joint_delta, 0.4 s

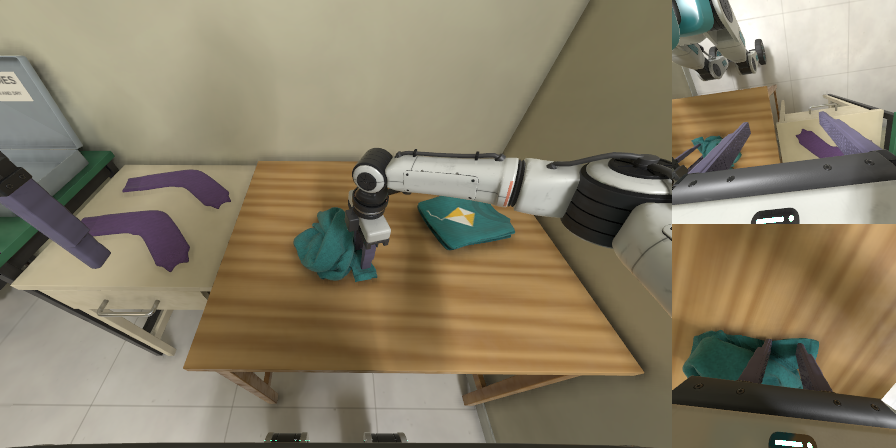R joints 81 17 -100 78 84 -76 -43, 503 -65 20, 1 0 -100, -97 -26 -1, 46. L joints -1 111 21 123 119 -94 38, 317 358 293, 0 0 -100, 0 100 0, 128. Torso joints 336. Base. Head 0 49. Camera 147 0 542, 66 0 -75, 0 -100 0

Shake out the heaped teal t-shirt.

R499499501500500497500501 L499501500499500500500500 B500500500
